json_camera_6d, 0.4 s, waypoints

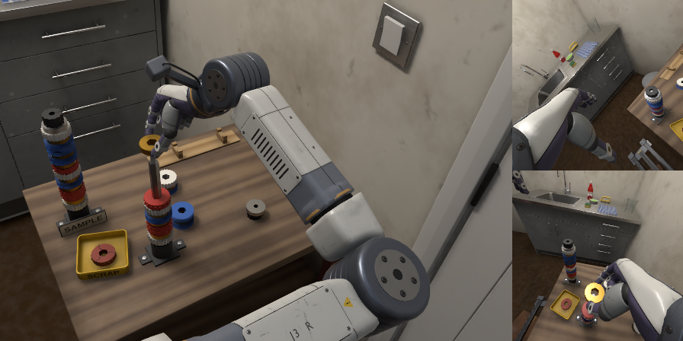R -172 -51 797, -49 74 47, -36 -66 66, 23, tips 15 21 124, 15 72 125, 6 45 63, -10 42 56, -22 41 51. L -485 -141 699, -7 73 68, 25 68 -69, 96, tips 15 12 123, 21 -106 124, 4 -106 125, -13 -107 122, -28 -104 102. Base. Camera 828, 7 -73 -68
{"right": {"position": [-0.172, -0.051, 0.797], "rotation": [-0.795, -0.157, -0.586, -0.357, -0.659, 0.661], "gripper": 0.023, "thumb": [0.015, 0.021, 0.124], "index": [0.015, 0.072, 0.125], "middle": [0.006, 0.045, 0.063], "ring": [-0.010, 0.042, 0.056], "little": [-0.022, 0.041, 0.051]}, "left": {"position": [-0.485, -0.141, 0.699], "rotation": [0.965, -0.121, 0.232, 0.251, 0.676, -0.693], "gripper": 0.096, "thumb": [0.015, 0.012, 0.123], "index": [0.021, -0.106, 0.124], "middle": [0.004, -0.106, 0.125], "ring": [-0.013, -0.107, 0.122], "little": [-0.028, -0.104, 0.102]}, "base": [0.000, 0.000, 0.000]}

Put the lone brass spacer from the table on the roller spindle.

{"right": {"position": [-0.177, -0.010, 0.835], "rotation": [-0.790, -0.150, -0.594, -0.369, -0.656, 0.658], "gripper": 0.007, "thumb": [0.016, 0.038, 0.120], "index": [0.017, 0.054, 0.121], "middle": [0.006, 0.044, 0.064], "ring": [-0.010, 0.042, 0.056], "little": [-0.021, 0.041, 0.051]}, "left": {"position": [-0.485, -0.141, 0.699], "rotation": [0.965, -0.121, 0.232, 0.251, 0.676, -0.693], "gripper": 0.096, "thumb": [0.015, 0.012, 0.123], "index": [0.021, -0.106, 0.124], "middle": [0.004, -0.106, 0.125], "ring": [-0.013, -0.107, 0.122], "little": [-0.028, -0.104, 0.102]}, "base": [0.000, 0.000, 0.000]}
